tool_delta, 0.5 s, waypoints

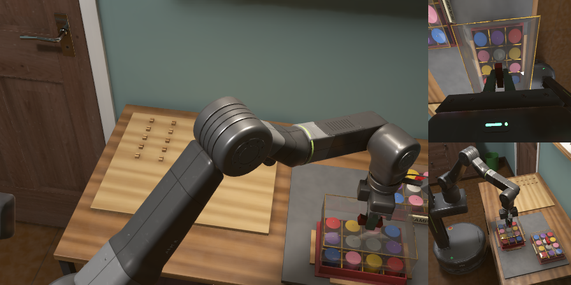R 358 923 735, 0 100 0, -18 0 -98, 16. Base. Camera 1066, 0 68 73, 100 -1 0

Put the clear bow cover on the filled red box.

R501501534500500500493 B500500500
